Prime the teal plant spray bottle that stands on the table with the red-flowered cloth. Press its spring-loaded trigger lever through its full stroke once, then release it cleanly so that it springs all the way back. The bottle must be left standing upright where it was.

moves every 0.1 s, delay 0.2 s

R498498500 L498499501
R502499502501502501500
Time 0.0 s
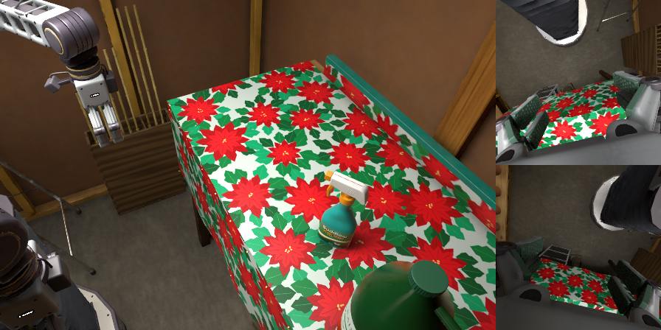C548 R431644299500600499456501590112e375609219 L420649408500600501455499589112e337609464

R508500506504505502500
R515501510506509503500
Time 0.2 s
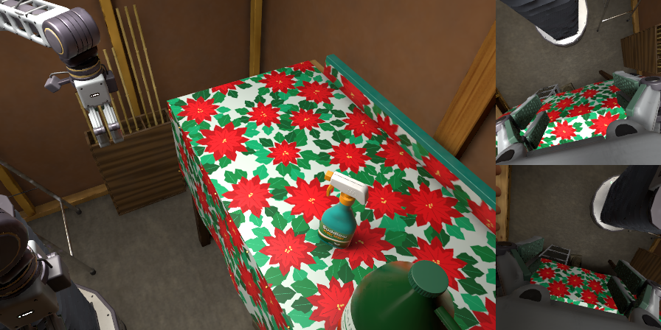C548 R432644299499600500457500590112e376609219 L420649408500600501455499589112e337609464

R522502513509513504500
R526502514511515504500
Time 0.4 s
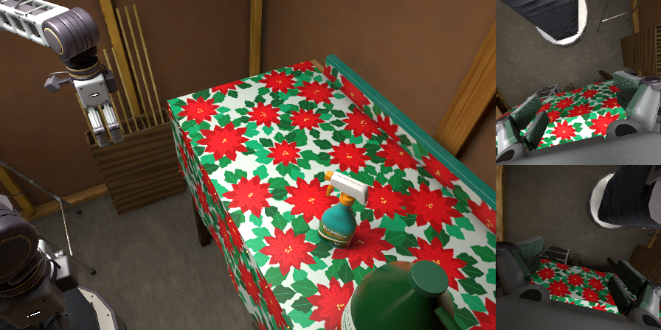C548 R435644301497600504462495593112e377608220 L420649408500600501455499589112e337609464

R527502515511515505500
R527502515511515505500e514496510 L498498500
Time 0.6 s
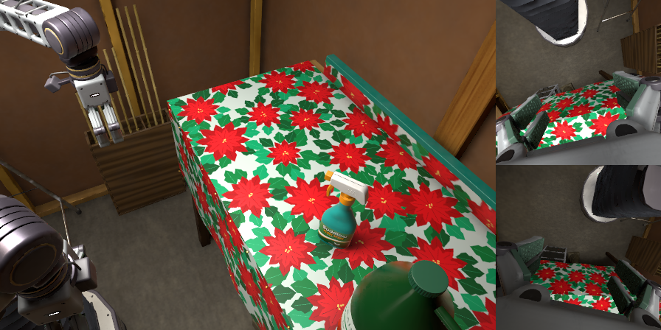C548 R441645305494599513473486595112e380608222 L420649408500600501455499589112e337609464

R527503515511516504500e513497509
R526502515511516504500e514500507
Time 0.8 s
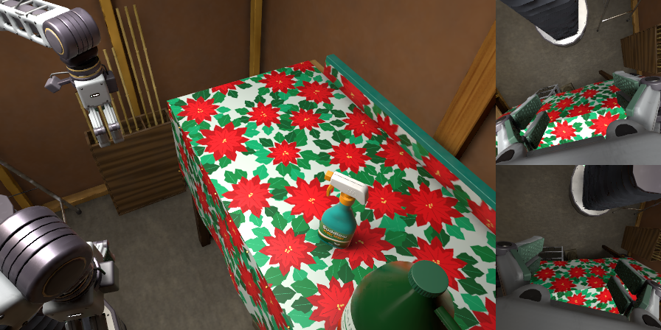C548 R447646308491597521485478596112e383607224 L420649408500600501455499589112e337609464

R526502515511515505500e515501507
R527502515511515505500e515502507
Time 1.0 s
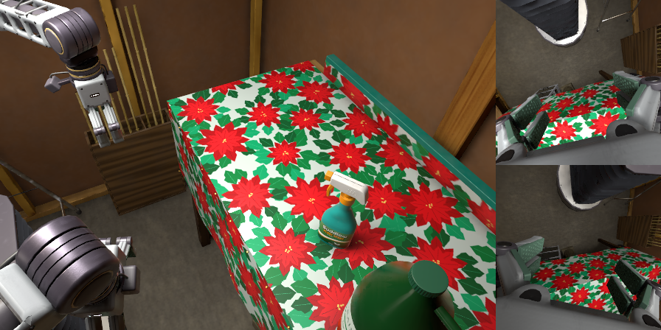C548 R453647311491595530497470595112e386607225 L420649408500600501455499589112e337609464

R528502515512516504500e514502507
R527502515512516504500e514503506
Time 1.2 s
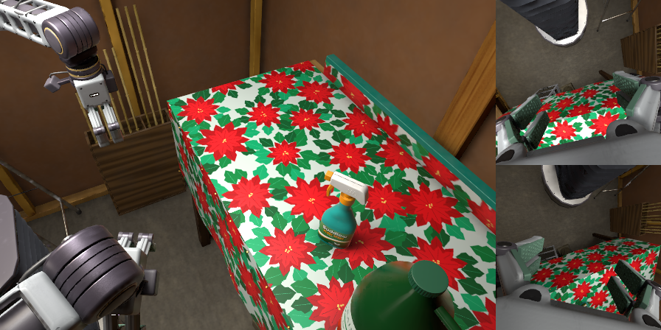C548 R459648315490592538509463592112e389607227 L420649408500600501455499589112e337609464

R527502515511516504500
R527502516511516504500
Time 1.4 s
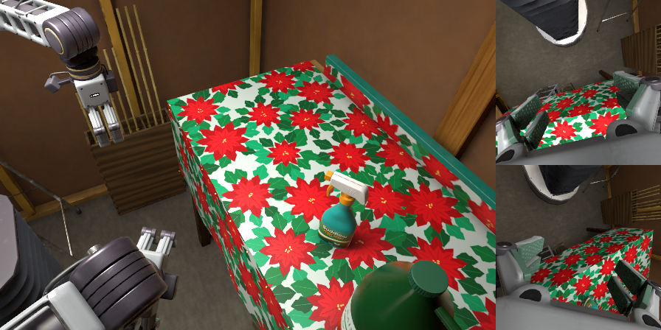C548 R466648318492588546521456587112e392607228 L420649408500600501455499589112e337608464

R527502516511515505500
R527502515512515505500
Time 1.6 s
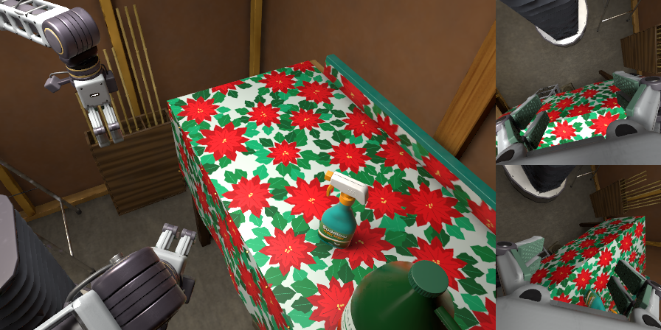C548 R472649322495584554533451581112e394608230 L420649408500600501455499589112e337608464

R527501515512516504500
R527501515511516504500
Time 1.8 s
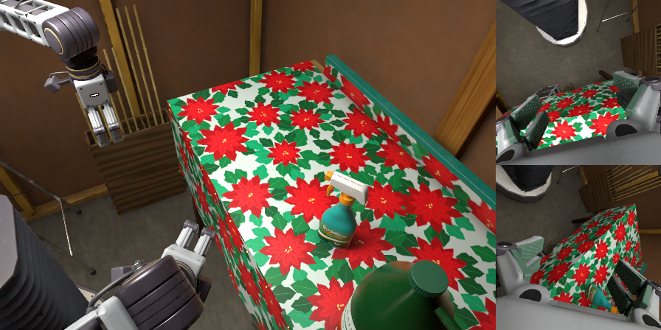C548 R478650325497579561544446572112e397609231 L420649408500600501455499589112e337608464

R527501514511516504500
R527502515512516504500
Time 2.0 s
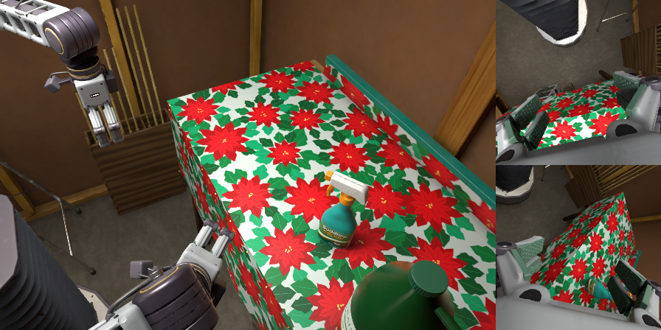C548 R484651328502574567554443562112e400610232 L420649408500600501455499589112e337608464

R527502515512516505500
R527502515511516505500
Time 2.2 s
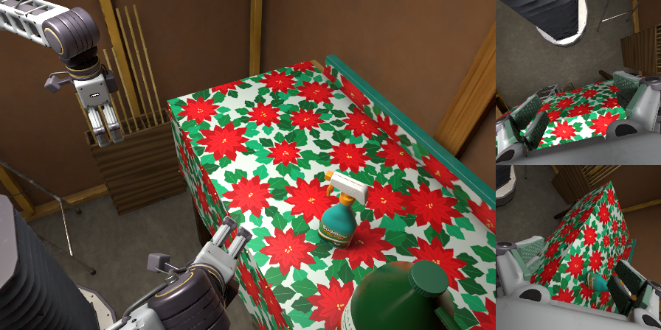C548 R490651332507569573562440550112e402611233 L420649408500600501455499589112e337608464

R527501515511516504500
R526501515511516504500
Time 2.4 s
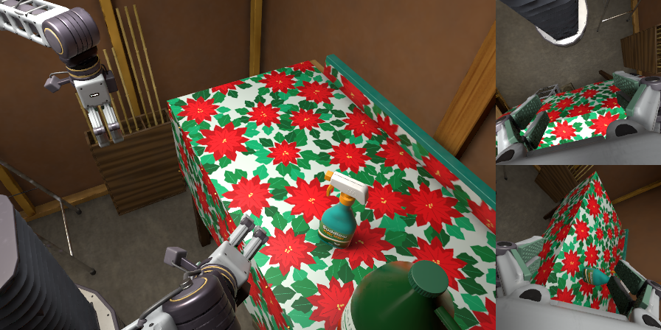C548 R497652335513563577570440538112e405612235 L420649408500600501455499589112e337608464

R526501514511515504500e513503512
R527501514511515504500e513503513
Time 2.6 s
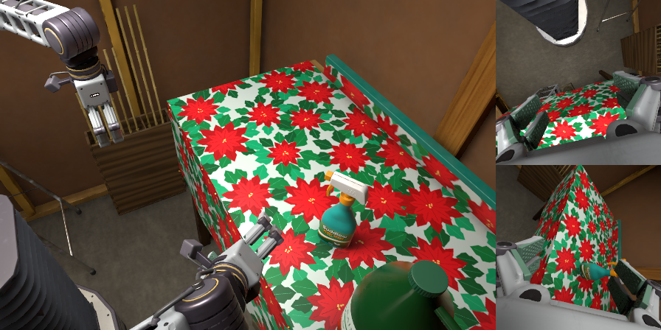C548 R503653339519558579576440525112e407613237 L420649408500600501455499589112e337608464

R527501515512516504500e514504513
R527501515512516504500e514506512
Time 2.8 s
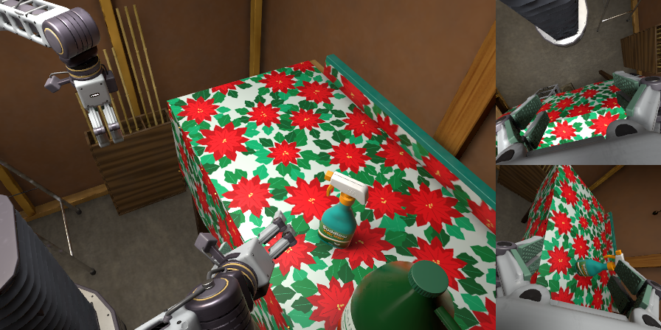C548 R509654342526552581581442512112e409613240 L420649408500600501455499589112e337609464

R527501515511516504500
R526502515511516505500
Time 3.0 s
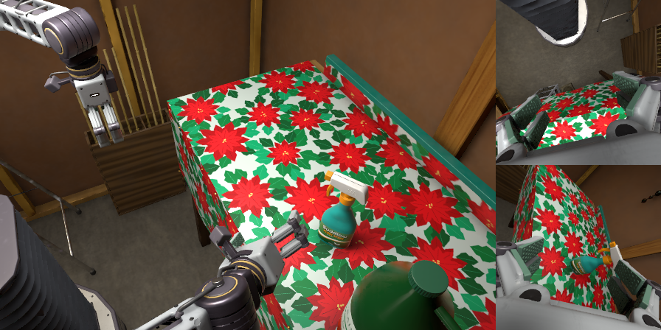C548 R515654345534546582583445497112e412614242 L420649408500600501455499589112e337608464

R526501515511516505500
R527501514511516504500
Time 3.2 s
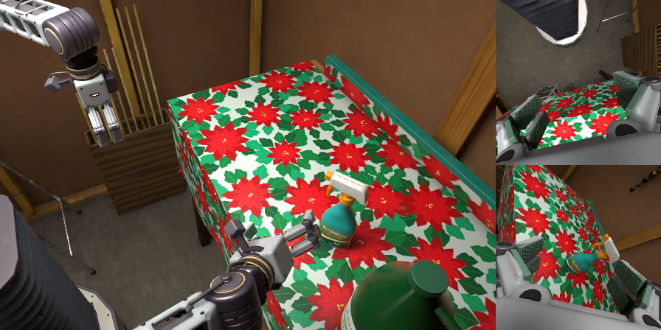C548 R521655349541542581585449483112e415615245 L420649408500600501455499589112e337609464

R526502515511516504500
R526503515511516504500
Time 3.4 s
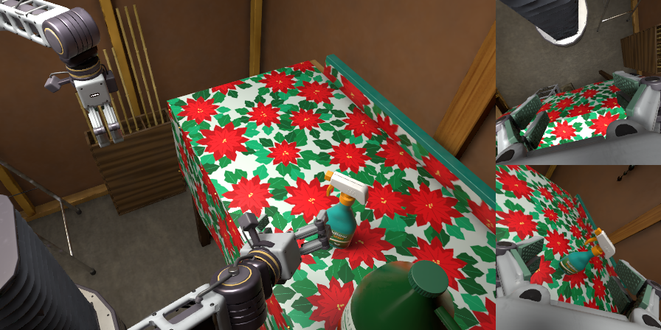C548 R528656352549537579584455470112e418616249 L420649408500600501455499589112e337609464

R525502516511516504500
R522501514510514504500
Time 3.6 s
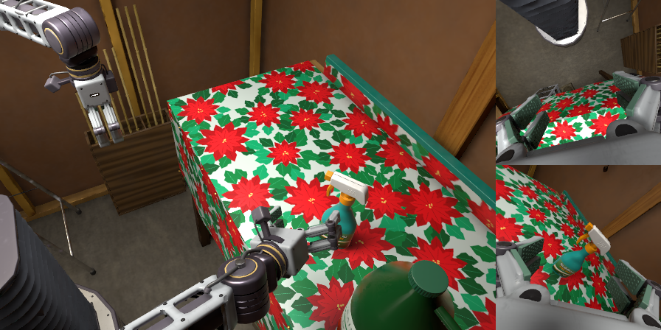C548 R534657355556533576581461457112e421618253 L420649408500600501455499589112e337608464

R515501512508510503500
R508500508505506501500
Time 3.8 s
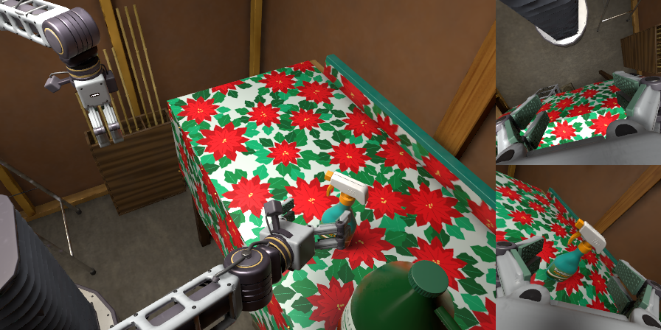C548 R539658359563530572577468446112e424619257 L420649408500600501455499589112e337608464

R501498503502503500500
hold
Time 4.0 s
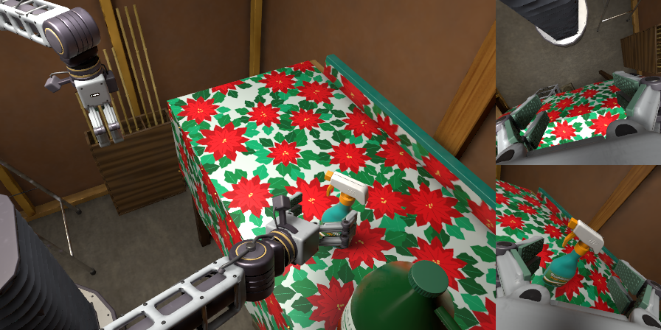C548 R541659361566528570575471441112e425621259 L420649408500600501455499589112e337608464

hold
hold
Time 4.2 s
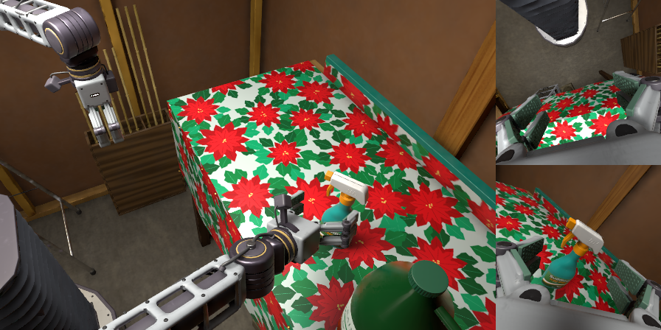C548 R541659360567528569575471440112e425621259 L420649408500600501455499589112e337608464

R499498501
R500498502
R505498507
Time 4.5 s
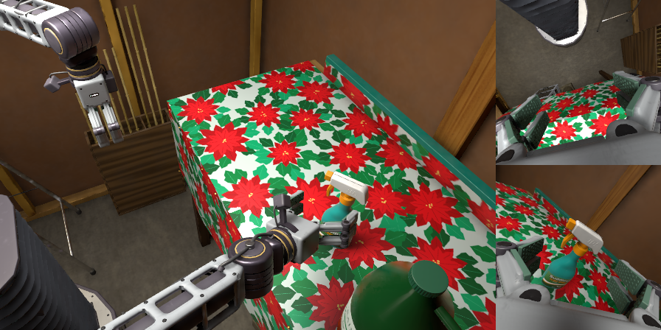C548 R541659360567528569575471440112e425621259 L420649408500600501455499589112e337608464

R511499513
R517502521499501500500
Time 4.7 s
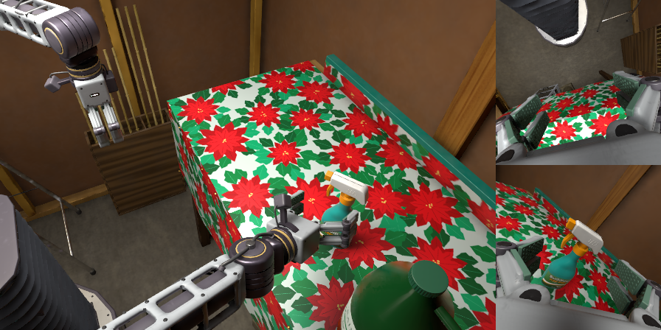C548 R542659361567528569575471440112e426621261 L420649408500600501455499589112e337609464

R522503524
R519504523
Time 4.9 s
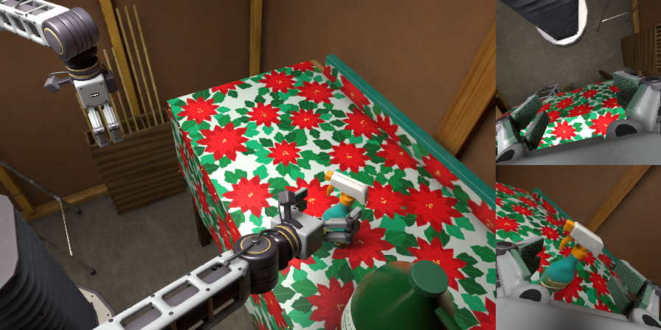C548 R545659364567528569575471440112e428622267 L420649408500600501455499589112e337608464

R515505517500500500490
R511502512
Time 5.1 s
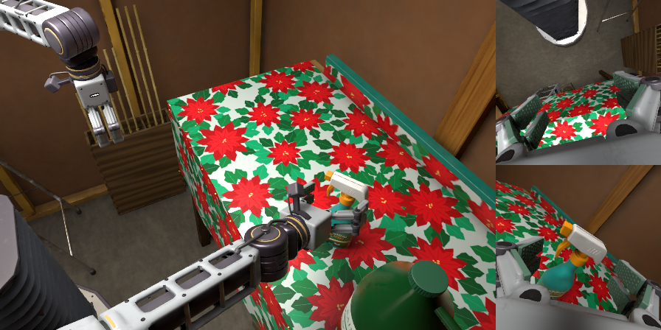C548 R551661370567529569574471440112e431624274 L420649408500600501455499589112e337608464

R507501509
R503499505
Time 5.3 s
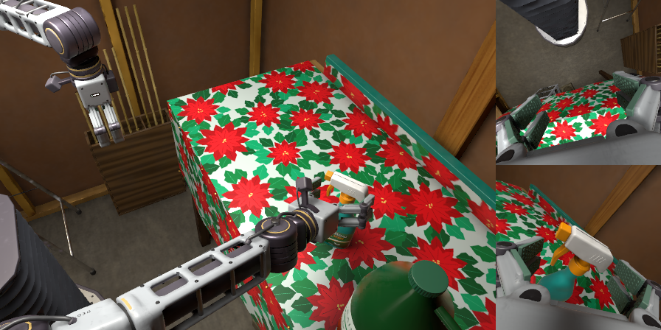C548 R554662374566529569575471440110e433627279 L420649408500600501455499589112e337608464

hold
hold
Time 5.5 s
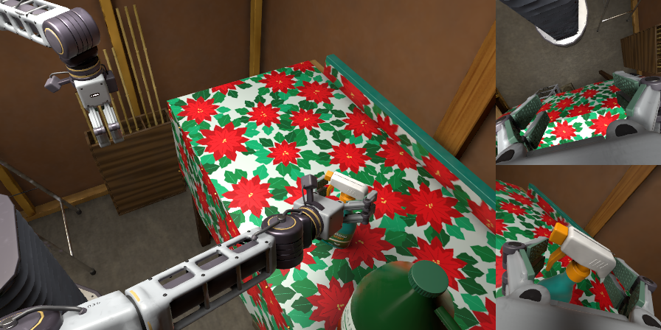C548 R556663375567529569575471440102e433628281 L420649408500600501455499589112e337608464

R498498500500501499488
R498498500
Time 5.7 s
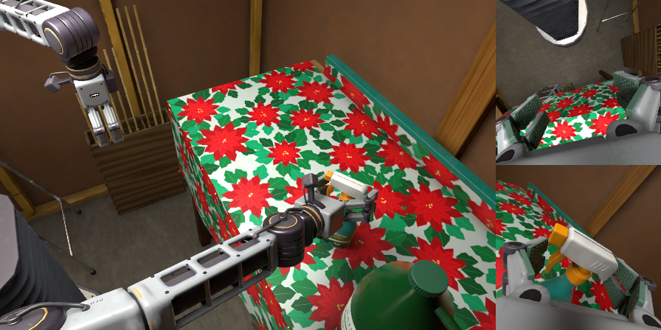C548 R556663375567529569575471440102e433628281 L420649408500600501455499589112e337608464

R498499500500500500500
hold
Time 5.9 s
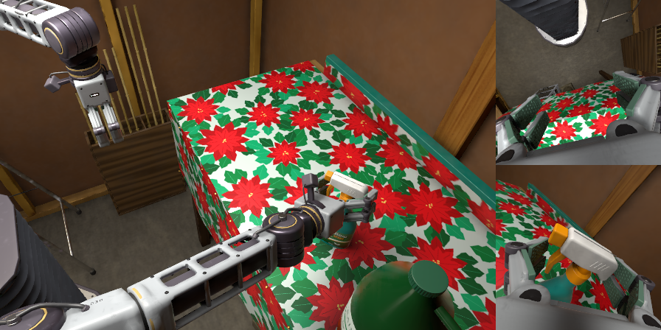C548 R556662375567528568574471439091e433628281 L420649408500600501455499589112e337608464

R498499501500500500494
R498499500499500499500
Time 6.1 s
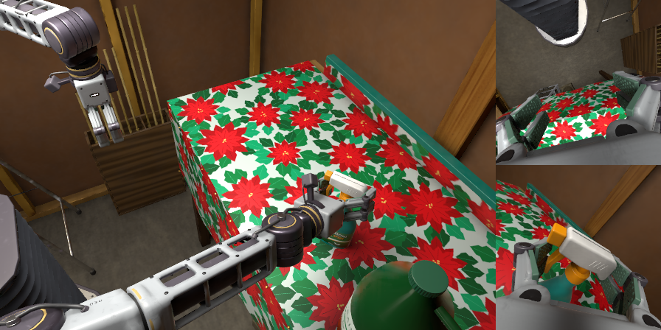C548 R556662375567528568574471439091e433628281 L420649408500600501455499589112e337608464

R499499499498500498490
R500499498498500497490
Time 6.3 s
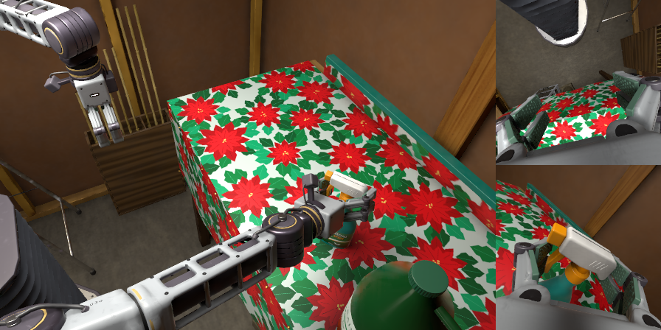C548 R556662375567528568574471439087e433628280 L420649408500600501455499589112e337608464

R500499499499500497490
R500500498499500498490
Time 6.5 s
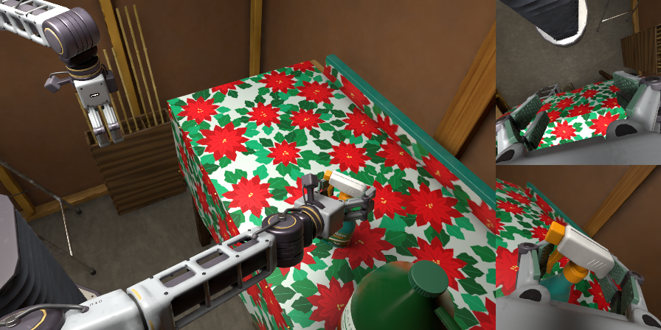C548 R556662375568528568573468440081e433628280 L420649408500600501455499589112e337608464

R499500499499499499490
R499500499499500499490
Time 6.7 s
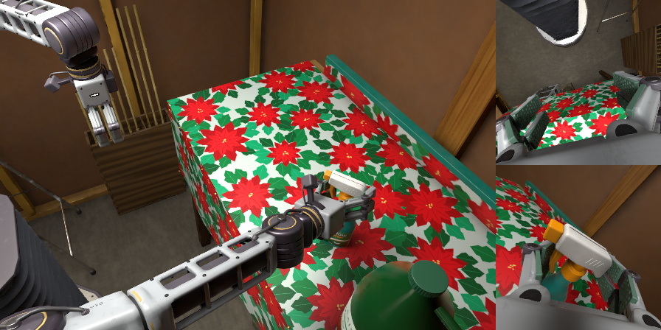C548 R557662374569527568573467440078e434629280 L420649408500600501455499589112e337608464

R499500500499500499490
hold
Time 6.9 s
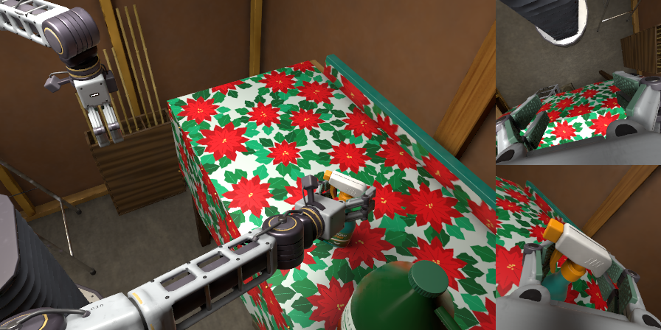C548 R557662374568526568573467440078e434630279 L420649408500600501455499589112e337608464

hold
R498500501499500500510
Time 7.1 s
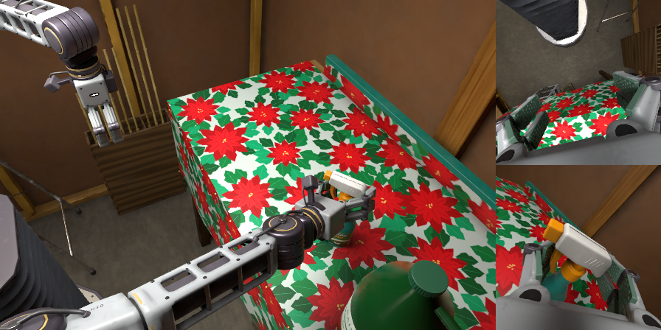C548 R557662374568527568573467440078e434630280 L420649408500600501455499589112e337608464

R497500502500500501500
R496500503501500502500
R496498502501500503515
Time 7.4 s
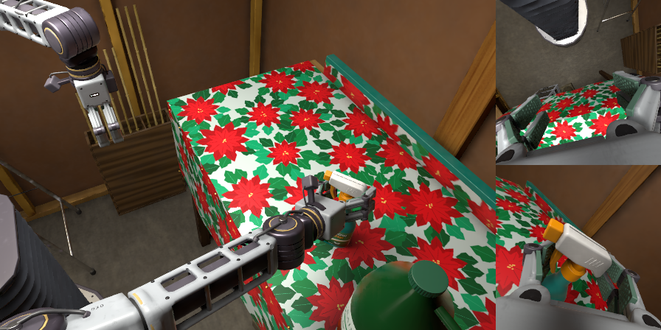C548 R556663375568527568573468440086e434629280 L420649408500600501455499589112e337608464

R496498502501500502500
hold
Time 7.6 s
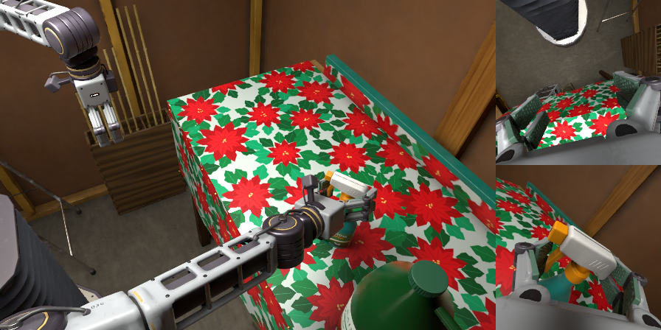C548 R556663375567528569574470440093e433628280 L420649408499600501455499589112e337608464

hold
R497497499500500500508
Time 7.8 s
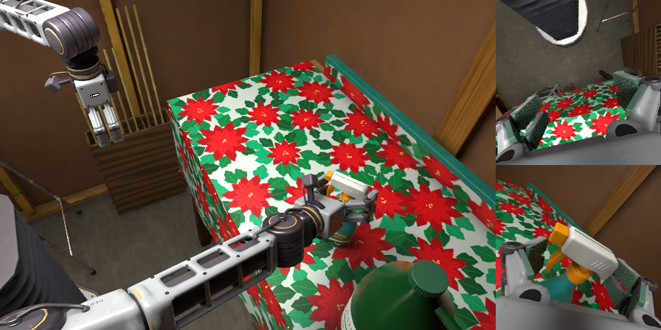C548 R556663375567528569574471439104e433628280 L420649408500600501455499589112e337608464

R492495495
R486493488
